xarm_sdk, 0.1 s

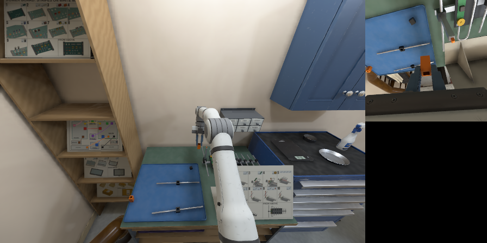R 657 22 1059, -47 7 -88, -13 -99 0, 19. Base. Camera 14 148 1619, 86 -2 -51, -2 -100 0
arm.set_servo_cartesian([656.9, 22.1, 1058.8, -179.7, 28.0, -7.4])
arm.set_gripper_position(147)
base.move(0.0, 0.0, 0.0)

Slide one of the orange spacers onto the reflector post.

arm.set_servo_cartesian([677.0, -23.2, 1072.2, -179.8, 28.0, -1.0])
arm.set_gripper_position(0)
base.move(0.1, 0.0, 0.0)
